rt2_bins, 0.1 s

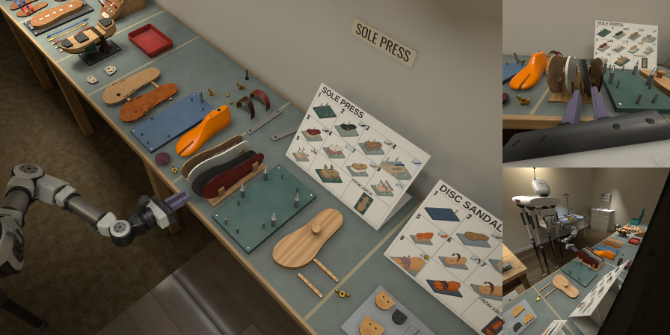R 737 -56 918, 99 -5 -11, -2 -96 29, 19. Base. Camera 415 -735 2043, 40 44 -80, 73 -68 -1

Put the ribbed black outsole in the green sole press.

0 133 128 128 128 128 128 211 128 128 128
